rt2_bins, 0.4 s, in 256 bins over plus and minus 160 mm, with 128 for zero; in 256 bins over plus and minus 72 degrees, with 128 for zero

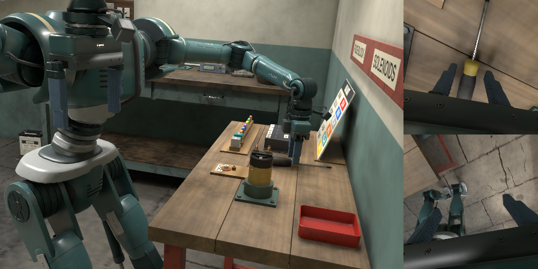R 284 -305 269, 0 0 -100, 0 -100 0, 110. L 482 350 33, -1 0 -100, 43 -90 -1, 50. Base. Camera 705 -766 428, -41 86 -30, 89 45 6

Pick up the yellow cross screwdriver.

0 128 128 128 128 128 128 0 128 128 121 128 128 128 139 128 128 128
